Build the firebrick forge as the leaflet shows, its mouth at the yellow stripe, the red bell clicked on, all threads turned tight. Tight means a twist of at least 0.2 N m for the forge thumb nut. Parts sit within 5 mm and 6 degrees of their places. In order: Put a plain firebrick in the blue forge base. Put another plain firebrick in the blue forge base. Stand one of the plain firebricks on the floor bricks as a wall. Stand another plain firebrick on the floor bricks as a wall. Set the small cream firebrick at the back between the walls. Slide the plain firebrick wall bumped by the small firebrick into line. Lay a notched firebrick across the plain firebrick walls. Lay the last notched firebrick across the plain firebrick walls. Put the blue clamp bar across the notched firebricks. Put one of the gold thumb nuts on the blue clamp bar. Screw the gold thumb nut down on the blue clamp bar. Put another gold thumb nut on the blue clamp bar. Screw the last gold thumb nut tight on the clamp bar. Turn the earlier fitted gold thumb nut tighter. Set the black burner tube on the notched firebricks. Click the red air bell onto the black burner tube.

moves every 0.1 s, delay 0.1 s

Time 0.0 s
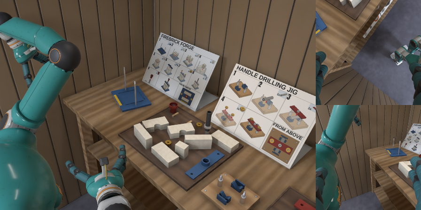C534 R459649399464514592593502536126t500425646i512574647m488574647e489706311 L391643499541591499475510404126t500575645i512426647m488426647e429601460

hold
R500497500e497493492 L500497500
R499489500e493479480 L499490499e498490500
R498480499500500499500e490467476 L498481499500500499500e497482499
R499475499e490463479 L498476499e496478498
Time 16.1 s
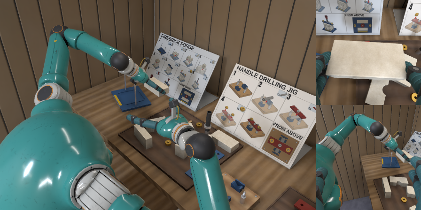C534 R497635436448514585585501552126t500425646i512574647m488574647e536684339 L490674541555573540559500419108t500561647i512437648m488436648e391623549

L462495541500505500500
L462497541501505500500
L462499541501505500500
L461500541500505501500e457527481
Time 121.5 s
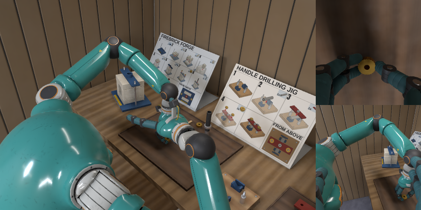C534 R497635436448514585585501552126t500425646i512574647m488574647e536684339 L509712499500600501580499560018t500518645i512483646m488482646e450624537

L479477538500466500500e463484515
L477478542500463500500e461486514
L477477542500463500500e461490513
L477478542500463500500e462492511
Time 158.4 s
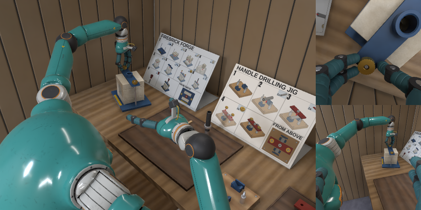C534 R497635436448514585585501552126t500425646i512574647m488574647e536684339 L453686606500600500453500412029t500524645i512477646m488477646e401630553

hold
L500500501500496500500m500499500
L500500500500478500500t500501500i500499500
L501500500500459500500
L501500500500449500500e501497499
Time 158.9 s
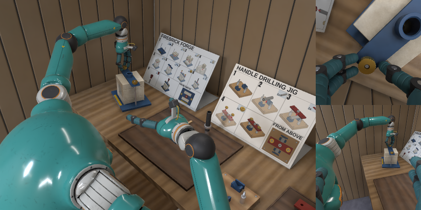C534 R497635436448514585585501552126t500425646i512574647m488574647e536684339 L453686606500600500474500403031t500525645i512476646m488476646e401630553

L501500500499447500500
L501500500499447500500
L500500500499447500500
L500500500500447500500
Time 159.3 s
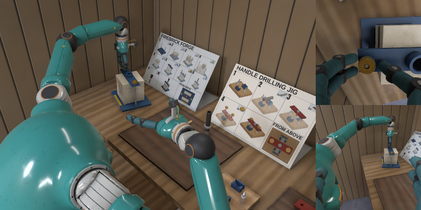C534 R497635436448514585585501552126t500425646i512574647m488574647e537684340 L454686606500600500551500414032t500525645i512476646m488476646e402630553

L500500501500447500500e501496499
L501500501500448500500
L501500500499447500500
L500501500499447500500
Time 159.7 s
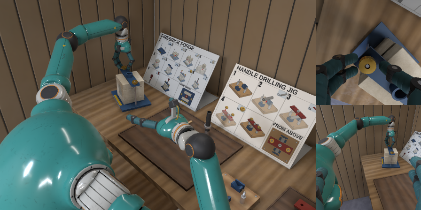C534 R497635436448514585585501552126t500425646i512574647m488574647e536684339 L454686606500600500597500475032t500525645i512476646m488476646e402629552

L500500501500447500500
L500500501500447500500
L499500501499447500500e502497499
L499500501499447500500
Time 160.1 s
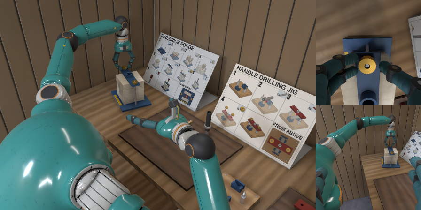C534 R497635436448514585585501552126t500425646i512574647m488574647e537684339 L454686606500600500586500552032t500525645i512476646m488476646e403629552

L500499501500447500500
L499500500500447500500
L499500500499447500500
L499500500499447500500e501497499
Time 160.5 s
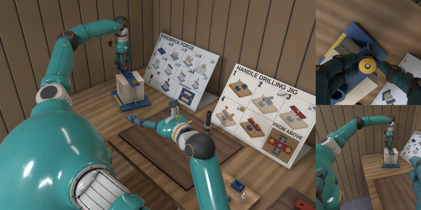C534 R497635436448514585585501552126t500425646i512574647m488574647e537684340 L453686607500600500523500597032t500525645i512476646m488476646e402628552

L500500500499447500500
L500500500500447500500
L499501500500447500500
L499500499499446500500e500497499
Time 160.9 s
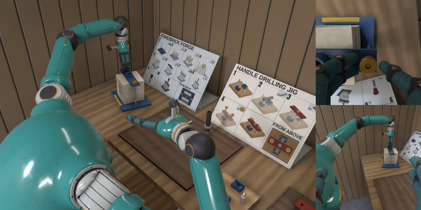C534 R497635436448514585585501552126t500425646i512574647m488574647e537684340 L453686607500600500447500585032t500525645i512476646m488476646e402627552

L499500499499446500500
L500500499500448500500
L500500500499447500500t500496500i500504500m500503500
L500500500499447500500t500490500i500510500m500510500e503496499
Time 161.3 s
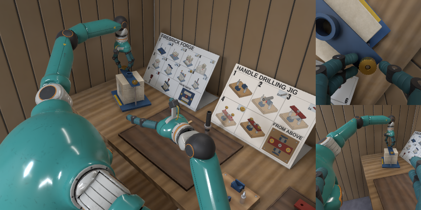C534 R497635436448514585585501552126t500425646i512574647m488574647e537684340 L453686606500600500402500521032t500525645i512476646m488476646e402626551

L500500499499451500500t500496499i500503499m500502500
L500499499500469500500t500498500i500502500m500501500
Lt500497499i500502500m500501500
L500500500t500490497i500508498m500507498
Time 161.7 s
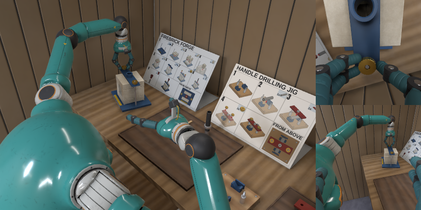C534 R497635436448514585585501552126t500425646i512574647m488574647e537684340 L453686606500600500406500465023t500520645i512481646m488480646e403625551

L500500500500504500500t500484494i500512496m500512496
L500500500500522500500t500484494i500513496m500513496
L500500501500542500500t500484494
L501500501501552500500i500512496
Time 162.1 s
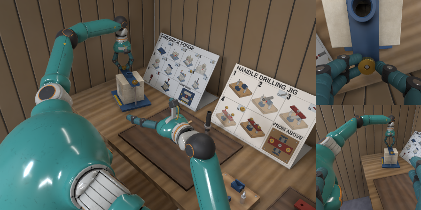C534 R497635436448514585585501552126t500425646i512574647m488574647e537684340 L453686606500600500401500486018t500518645i512483646m488482646e403626551

L501500501501553500500
L501500501500553500500e501500499
L501500500500553500500
L501500500501554500500
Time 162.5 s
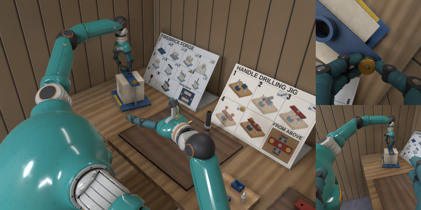C534 R497635436448514585585501552126t500425646i512574647m488574647e537684340 L453686607500600500421500561018t500518645i512483646m488482646e403627552

L501500500501554500500
L501500500500554500500
L502500500500554500500e502501500
L502500499501554500500
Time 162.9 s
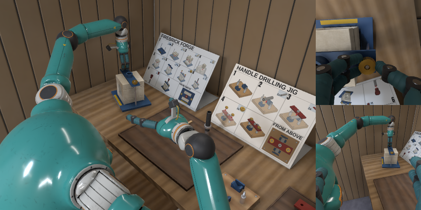C534 R497635436448514585585501552126t500425646i512574647m488574647e537684340 L453686607500600500489500599018t500518645i512483646m488483646e403628552

L502500499501553500500
L501500499500553500500
L501500499500554500500
L501500498501553500500e499499500
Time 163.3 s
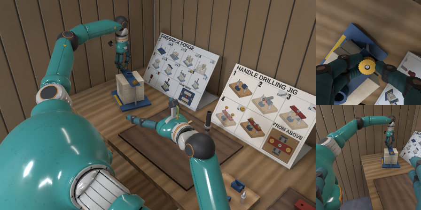C534 R497635436448514585585501552126t500425646i512574647m488574647e537684340 L453686607500600500564500577018t500518645i512483646m488483646e403629552

L501500498501553500500
L501500498500554500500
L500500498500554500500
L500500498500554500500
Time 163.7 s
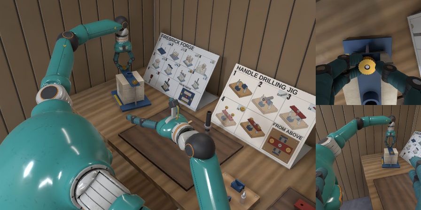C534 R497635436448514585585501552126t500425646i512574647m488574647e537684340 L454686607500600500600500508018t500518645i512483646m488483646e402629552

L500500498500553500500e499500500
L500500498500554500500
L499500498501554500500
L499500498501554500500
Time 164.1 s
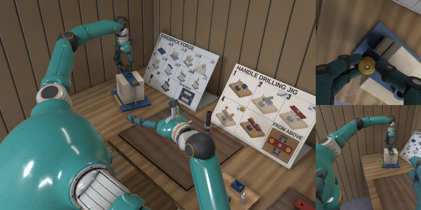C534 R497635436448514585585501552126t500425646i512574647m488574647e536684339 L454686606500600500575500434018t500518645i512483646m488482646e402630553

L499500499500553500500
L499500499500553500500e500499500
L499500499500553500500
L498500500500554500500
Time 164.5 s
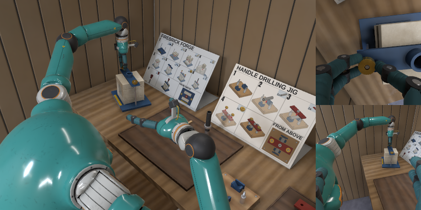C534 R497635436448514585585501552126t500425646i512574647m488574647e537684340 L453686606500600500505500400018t500518645i512483646m488482646e401630553

L498500500500550500500
L499500500501531500500
L499500500500511500500
hold
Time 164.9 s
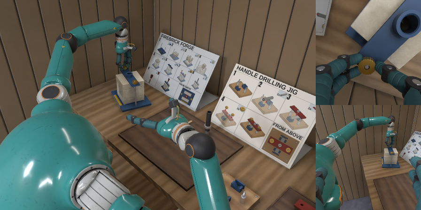C534 R497635436448514585585501552126t500425646i512574647m488574647e537684340 L453686606500600500450500413018t500517645i512483646m488482646e401631553

L500500500500500500500
hold
Lt500488495i500509497m500509497
Lt500496499i500503499m500503499
Lt500501500i500499500m500499500
Lt500502500i500498500m500498500
Lt500503500i500497500m500497500
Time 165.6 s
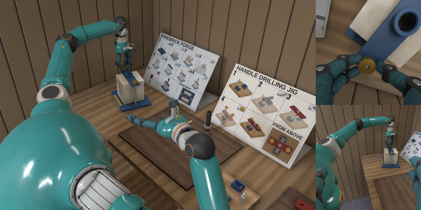C534 R497635436448514585585501552126t500425646i512574647m488574647e537684340 L453686606500600500450500414022t500520645i512480647m488480646e401631553

Lt500504500i500496500m500496500
Lt500505500i500495500m500495500
L500499500m500497500
Li500498500
hold
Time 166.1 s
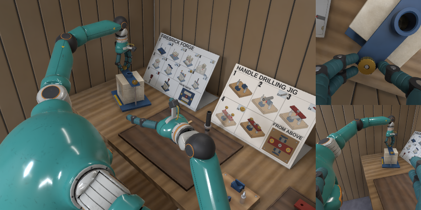C534 R497635436448514585585501552126t500425646i512574647m488574647e537684340 L453686606500600500450500414031t500524645i512476647m488476646e401631553

Lt500501500
hold
L500500500500496500500
L500500500500478500500
L500500500499458500500e501497499
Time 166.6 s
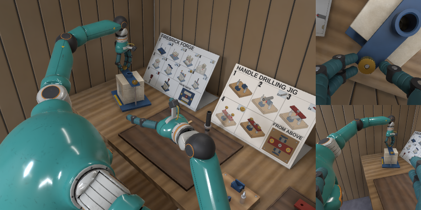C534 R497635436448514585585501552126t500425646i512574647m488574647e537684340 L453686606500600500462500408032t500526645i512476647m488476646e401631553

L501501500499448500500
L502500500500447500500
L501500500500447500500
L500500500499447500500
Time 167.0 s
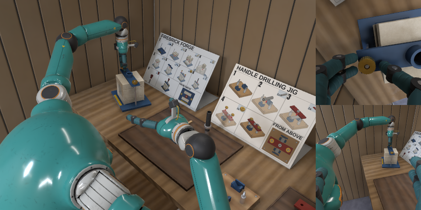C534 R497635436448514585585501552126t500425646i512574647m488574647e537684339 L454686606500600500538500408032t500526645i512476647m488476646e401630553

L500500500499447500500e502497499
L501500500499446500500
L501499500500446500500
L500500501500447500500
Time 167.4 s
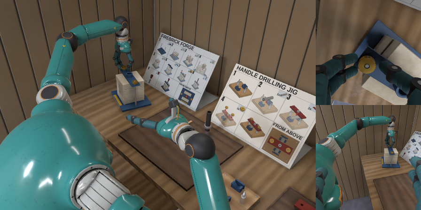C534 R497635436448514585585501552126t500425646i512574647m488574647e537684340 L454686606500600500593500464032t500526645i512476647m488476646e402629552

L500500501499447500500
L500500501499446500500e502497499
L500500501500447500500
L500500501500447500500
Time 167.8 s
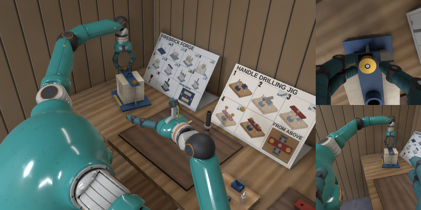C534 R497635436448514585585501552126t500425646i512574647m488574647e537684340 L454686606500600500591500541032t500526645i512476647m488476646e402628552

L499501501499447500500
L499500500499447500500
L499500500499446500500e501496499
L499500500500446500500
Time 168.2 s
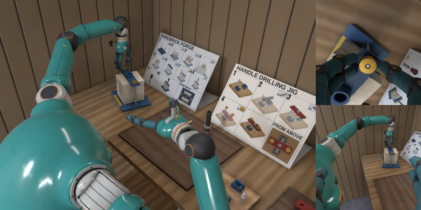C534 R497635436448514585585501552126t500425646i512574647m488574647e537684340 L453686607500600500534500594032t500526645i512476647m488476646e403628552

L500499500500447500500
L499500500499447500500
L500500500499446500500
L500500500499446500500e501496498
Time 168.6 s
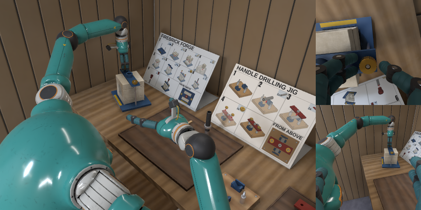C534 R497635436448514585585501552126t500425646i512574647m488574647e537684340 L453686607500600500456500590032t500526645i512476647m488476646e402627552

L499500500499447500500
L499500499500447500500
L500500499500447500500
L500500499499446500500t500496500i500504500m500504500
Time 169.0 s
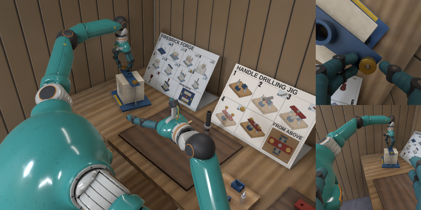C534 R497635436448514585585501552126t500425646i512574647m488574647e537684340 L453686606500600500405500532032t500526645i512476647m488476646e402626551

L500500499499446500500t500492500i500507500m500507500
L500500500499450500500t500496499i500504499m500503499e501496498
L500500500500469500500t500498500i500503500m500502500
L500500500500489500500i500505500
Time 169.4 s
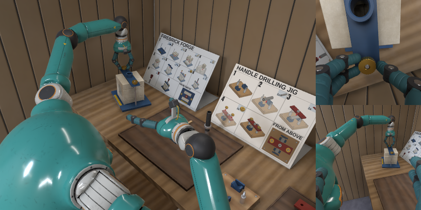C534 R497635436448514585585501552126t500425646i512574647m488574647e536684339 L453686606500600500406500466023t500521645i512480646m488480646e403625551

Lt500497500i500502500m500502500
L500500500500504500500t500490497i500507498m500507498
L500500500500523500500t500488496i500508497m500509498
L500500500500542500500t500491497i500506498m500506498
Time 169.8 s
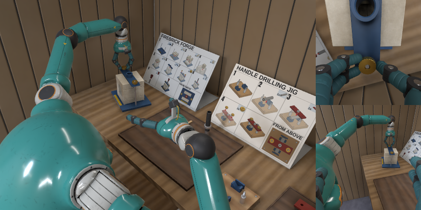C534 R497635436448514585585501552126t500425646i512574647m488574647e536684339 L453686606500600500402500478020t500519645i512483646m488481646e403626551

L500500501501551500500t500490496i500507497m500507497
L500500501501553500500
L501500500501553500500t500488495i500509497m500509497
L501500500500554500500t500486495i500510497m500511497e503499500
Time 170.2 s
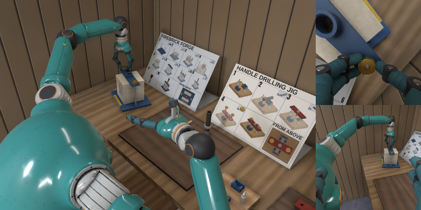C534 R497635436448514585585501552126t500425646i512574647m488574647e536684339 L453686607500600500415500553019t500519645i512483646m488482646e402627552

L501499500500554500500t500484494i500511497m500512497
L501499500501554500500i500511496m500512496
L501500500501554500500t500483493
L501500500501554500500
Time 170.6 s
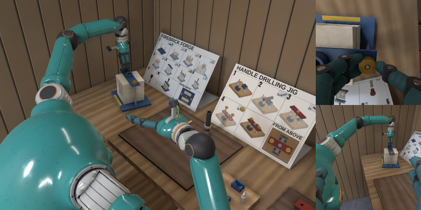C534 R497635436448514585585501552126t500425646i512574647m488574647e537684340 L453686607500600500479500598018t500519645i512484646m488483646e402627552

L501500499500553500500
L501499499500553500500
L501499499501553500500e500499500
L501499499501554500500
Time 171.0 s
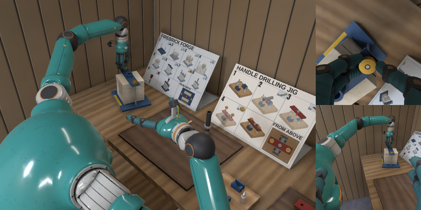C534 R497635436448514585585501552126t500425646i512574647m488574647e537684340 L453686607500600500555500583018t500519645i512484646m488483646e403628552

L501499499501554500500
L501500499500554500500
L501499498500554500500
L500499498501553500500
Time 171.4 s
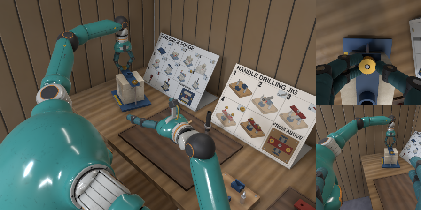C534 R497635436448514585585501552126t500425646i512574647m488574647e537684340 L454686607500600500598500517018t500518645i512483646m488483646e403629552

L500500498501553500500e498499500
L500499498500553500500
L500499499500554500500
L499500499500554500500
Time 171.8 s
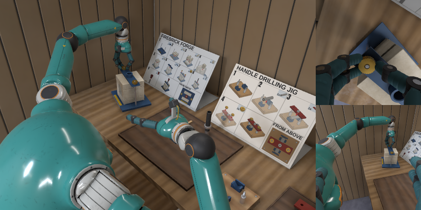C534 R497635436448514585585501552126t500425646i512574647m488574647e537684340 L454686606500600500581500442018t500518645i512483646m488482646e402630553

L499499499501553500500
L499499499501553500500e498499500
L499499499500554500500
L499499499500553500500
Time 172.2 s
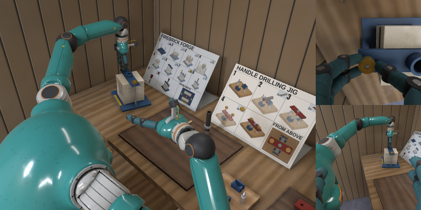C534 R497635436448514585585501552126t500425646i512574647m488574647e537684339 L453686606500600500515500401018t500518645i512483646m488482646e401630553

L499500500500554500500t500486495m500510497
L499499500500550500500t500484494i500513496m500512496
L500499500500531500500
Lt500487495i500511497m500510497
